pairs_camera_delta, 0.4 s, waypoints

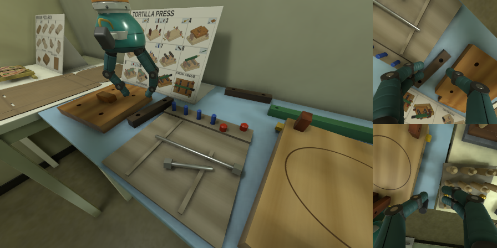R 393 84 27, 2 74 67, 95 19 -24, 26, tips 0 -22 145, 12 21 147, -12 21 146. L -126 -87 318, 2 76 65, -100 3 0, 43, tips 0 31 146, 12 -29 147, -12 -30 147. Base. Head 33 40. Camera 243, 0 -77 -64

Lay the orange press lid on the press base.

R: position x=+0 y=+0 z=+0 rotation rx=+0.0 ry=+0.0 rz=+0.0 grip=+1 thumb thumb_x=+0 thumb_y=+0 thumb_z=+0 index index_x=+0 index_y=-1 index_z=+0 middle middle_x=+0 middle_y=+0 middle_z=+0 | L: position x=-83 y=-37 z=+35 rotation rx=-1.0 ry=-31.5 rz=-25.3 thumb thumb_x=+0 thumb_y=+0 thumb_z=+0 index index_x=+0 index_y=+0 index_z=+0 middle middle_x=+0 middle_y=+0 middle_z=+0 | base forward=+0 left=+0 turn_left=+0.0
